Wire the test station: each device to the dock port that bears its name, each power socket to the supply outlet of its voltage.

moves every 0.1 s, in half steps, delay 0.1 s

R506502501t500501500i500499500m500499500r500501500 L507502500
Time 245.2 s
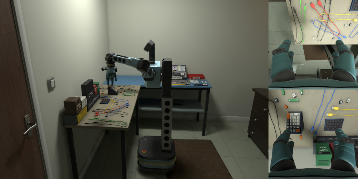C519 R432645779500600501487501401112t519434631i519566631m481566631r481434631e496606824 L452621652499600500514500599112t519566631i519434631m481434631r481566631e526580618

R506494501t500512500i500488500m500488500r500512500
R510482501
R515466505t500511499i500489499m500489499r500511499
R518454506t500511499i500490499m500490499r500510499
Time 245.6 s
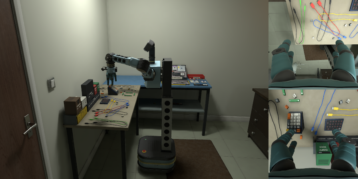C519 R432644779500600501487501401097t519444632i519557632m481557632r481443632e496606824 L453621652500600500514500599112t519566631i519434631m481434631r481566631e526580618

R521446508t500512500i500489500m500489500r500511500e495470480
R521440508t500513500i500488500m500488500r500512500e500456481
R523438507t500513500i500488500m500488500r500512500e502450480
R521440508t500512500i500488500m500488500r500512500e503452477
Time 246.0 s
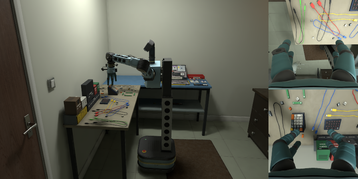C519 R435634781500600501487501401067t519460631i519543631m481543631r481457631e497601825 L453621652500600500514500599112t519566631i519434631m481434631r481566631e526580618

R520446506t500512500i500488500m500488500r500512500e501460476
R518456506t500512500i500488500m500488500r500512500e499468475
R515470505t500511500i500488500m500488500r500512500e494480475
Rt500505500i500489500m500489500r500511500
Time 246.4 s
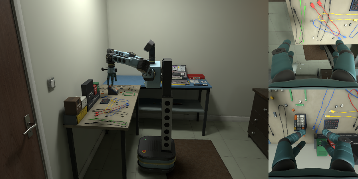C519 R437625781500600501487500401037t519475631i519529631m481529631r481471631e500592825 L453621652500600500514500599112t519566631i519434631m481434631r481566631e526580618

R507496503t500503500i500495500m500495500r500505500
hold
Rt500508498i500490497m500490497r500510497
Rt500501499i500497499m500497499r500503499
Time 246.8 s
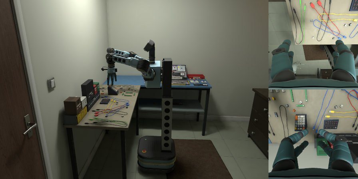C519 R437624782500600501487501401026t519480631i519522631m481522631r481478631e501590825 L453621652500600500514500599112t519566631i519434631m481434631r481566631e526580618

Rt500506498i500489497m500489497r500511497
Rt500497501i500502501m500502501r500498501
R508502502
R508504502
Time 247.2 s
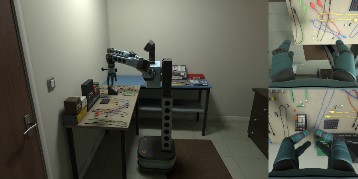C519 R437624782500600501487501401016t519483630i519515630m481515630r481485630e501590825 L453621652500600500514500599112t519566631i519434631m481434631r481566631e526580618

Ri500503501m500503501r500497501
hold
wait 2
R506502499497496499500
R508506490491490501500
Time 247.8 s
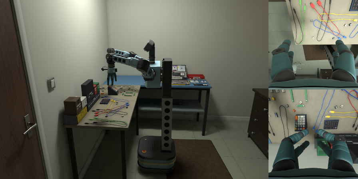C519 R438624782500600501487501401022t519481631i519519631m481519631r481481631e501591825 L453621652500600500514500599112t519566631i519434631m481434631r481566631e526580618

R508510479484478500500e486512485
R509514464473466502500e488512488
R509514450465454505500e489514490
R512510436454444509500e491518496
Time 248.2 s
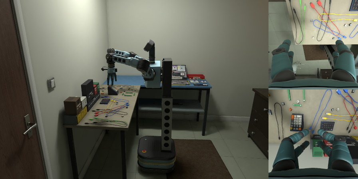C519 R438625778500600493498493400022t519481631i519519631m481519631r481481631e501591826 L453621652500600500514500599112t519566631i519434631m481434631r481566631e526579618

R517506424445436513500e491522501
R520498415434430519500e494526506
R522486406426428529500e495528508
R521470405418430539500e497532511
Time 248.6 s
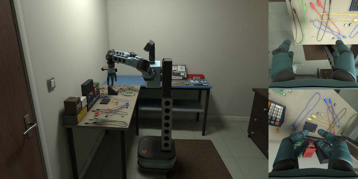C519 R440626765502593464534466412022t519481631i519519631m481519631r481481631e503593830 L453621652500600500514500599112t519566631i519434631m481434631r481566631e526579618

R521450408411436550500e500534516
R514432416406446560500e502538518
R505416431405464570500e506536522
R490406452406484576500e510540524
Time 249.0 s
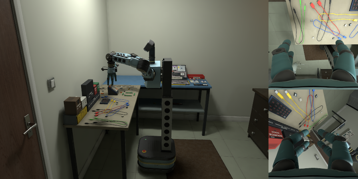C519 R443618748503566425573447457022t519481631i519519631m481519631r481481631e505597835 L453621652500600500514500599112t519566631i519434631m481434631r481566631e526580618

R473404479411504580500e509540523
R453412508423528580500e512540523
R431422537436554572500e515540524
R413434558451578551500e514530519
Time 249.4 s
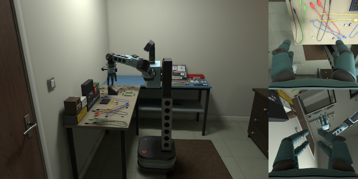C519 R438601741487517402594472482022t519481631i519519631m481519631r481481631e510602841 L453621652500600500514500599112t519566631i519434631m481434631r481566631e526580618

R410448564465590512500e512506512
R423468554473592472500e503480498
R447492544477586439500e496458486
R476524541480580421500
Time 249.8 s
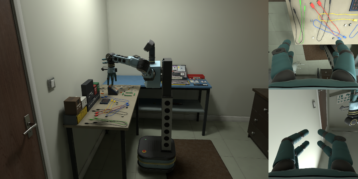C519 R424591750448490415585481450022t519481631i519519631m481519631r481481631e515603846 L453621652500600500514500599112t519566631i519434631m481434631r481566631e526580618

R504558545487576414500
R532584553496574413500
R561600561506570414500
R588606571515568418500e505446478
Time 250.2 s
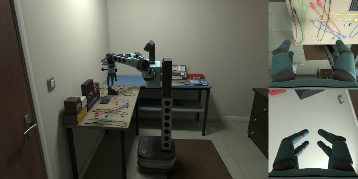C519 R418596758416514448538447424023t519481631i519519631m481519631r481481631e518594845 L453621652500600500514500599112t519566631i519434631m481434631r481566631e526580618

R610602576523564423500e505450478
R624592579528560427500e505454478
R631578579532554433500e503460477
R631562579535548439500e501464478
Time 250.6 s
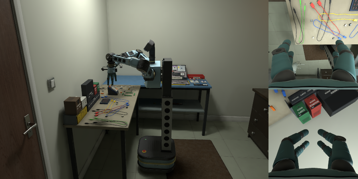C519 R435616772421560489475452416023t519481631i519519631m481519631r481481631e522585844 L453621652500600500514500599112t519566631i519434631m481434631r481566631e526579618

R625544574536542448500e499470479
R613530566534536456500e497476480
R597518555529530463500e496480482
R579510545524524471500
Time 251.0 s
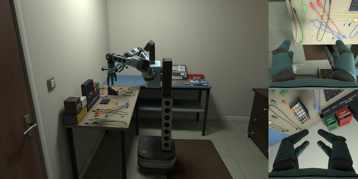C519 R456625786444580521443481420023t519481631i519519631m481519631r481481631e525579843 L453621652500600500514500599112t519566631i519434631m481434631r481566631e526579618

R559506532518518480500
R538502519511512487500
hold
hold
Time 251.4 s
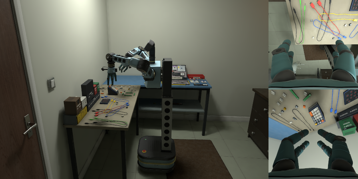C519 R467626792458584536433499426023t519481631i519519631m481519631r481481631e527577842 L453621652500600500514500599112t519566631i519434631m481434631r481566631e526580618

R504500500500500500500
hold
hold
hold
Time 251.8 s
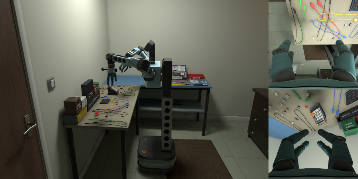C519 R468626793460584537432500426023t519481631i519519631m481519631r481481631e527577841 L453621652500600500514500599112t519566631i519434631m481434631r481566631e526580618

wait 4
R504500500 B500501502
B502507509
B505516521
B508527535
